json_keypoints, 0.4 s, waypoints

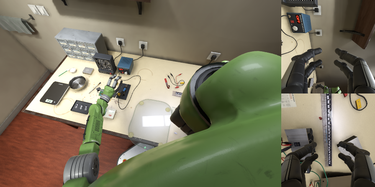R 210 -702 128, -1 0 -100, 70 -71 0, 58, tips 18 -37 147, 18 36 147, -18 36 147, -18 -37 146. L 567 -151 257, 57 -82 0, 0 0 100, 33, tips 18 25 146, 18 -24 147, -18 -24 147, -18 25 147. Head -32 60. Camera 89 -38 880, 42 -26 -87, -52 -85 0
{"right": {"points": [210.6, -701.9, 248.5, 182.8, -674.0, 128.7, 237.2, -729.4, 128.3], "thumb": [18.4, -37.2, 146.9], "index": [18.4, 36.4, 146.8], "middle": [-18.4, 36.4, 146.8], "ring": [-18.4, -37.0, 146.5]}, "left": {"points": [499.0, -52.6, 256.8, 567.4, -151.1, 283.8, 567.5, -151.2, 230.5], "thumb": [18.4, 24.8, 146.4], "index": [18.4, -24.5, 146.5], "middle": [-18.4, -24.5, 146.5], "ring": [-18.4, 24.5, 146.5]}, "head": [-0.552, 1.052]}

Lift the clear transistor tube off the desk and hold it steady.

{"right": {"points": [210.7, -701.6, 222.5, 182.8, -673.8, 102.6, 237.4, -729.4, 102.4], "thumb": [18.4, -37.7, 147.0], "index": [18.4, 35.9, 146.9], "middle": [-18.4, 35.9, 146.9], "ring": [-18.4, -36.9, 146.6]}, "left": {"points": [499.8, -52.1, 231.4, 568.2, -150.6, 258.5, 568.3, -150.7, 204.9], "thumb": [18.4, 24.9, 146.4], "index": [18.4, -24.8, 146.6], "middle": [-18.4, -24.8, 146.6], "ring": [-18.4, 24.8, 146.6]}}
